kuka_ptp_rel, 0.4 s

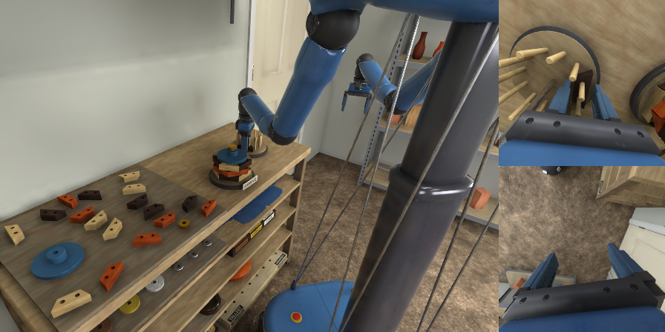R joints 5 37 75 0 -112 23, 637 -260 175, 0 0 -100, 46 89 0, 94. L joints 9 21 79 1 -99 54, 562 289 46, 2 -2 -100, -89 46 -3, 42. Torso joints 714. Base. Camera -588 555 613, 84 -21 -49, -21 -98 5

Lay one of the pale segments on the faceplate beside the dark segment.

R: PTP_REL {A1 -0.09, A2 0.02, A3 0.01, A4 -0.05, A5 -0.04, A6 0.07}
L: PTP_REL {A1 2.91, A2 1.35, A3 7.90, A4 -0.66, A5 -10.54, A6 -1.18}
